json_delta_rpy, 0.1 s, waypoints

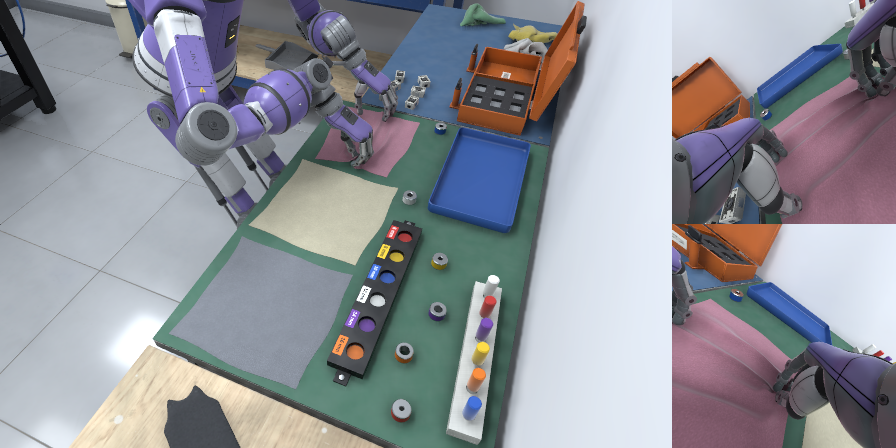R 415 -97 16, 1 0 -100, 100 0 1, 0, tips 18 47 121, 26 58 125, 5 58 125, -12 53 122. L 391 95 15, 2 0 -100, -100 0 -2, 57, tips 15 -11 124, 21 -83 126, 4 -83 125, -12 -84 122. Base. Camera 723 -944 731, -27 63 -73, 92 39 0

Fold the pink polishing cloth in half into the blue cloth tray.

{"right": {"position": {"x": -0.7, "y": -0.2, "z": -3.1}, "rotation": {"roll": -0.1, "pitch": 0.3, "yaw": 0.0}, "thumb": {"thumb_x": 1.7, "thumb_y": 23.8, "thumb_z": -13.9}, "index": {"index_x": -6.2, "index_y": -19.6, "index_z": -9.2}, "middle": {"middle_x": 0.4, "middle_y": -9.8, "middle_z": -4.6}, "ring": {"ring_x": 0.0, "ring_y": -0.1, "ring_z": 0.0}}, "left": {"position": {"x": 0.2, "y": 0.1, "z": -4.2}, "grip": 0.41, "thumb": {"thumb_x": 1.0, "thumb_y": -15.2, "thumb_z": -2.0}, "index": {"index_x": 0.0, "index_y": 7.1, "index_z": -1.0}, "middle": {"middle_x": 0.0, "middle_y": 4.1, "middle_z": -1.0}, "ring": {"ring_x": 0.0, "ring_y": 6.0, "ring_z": 0.0}}, "base": {"forward": 0.2, "left": 0.3, "turn_left": 0.0}}
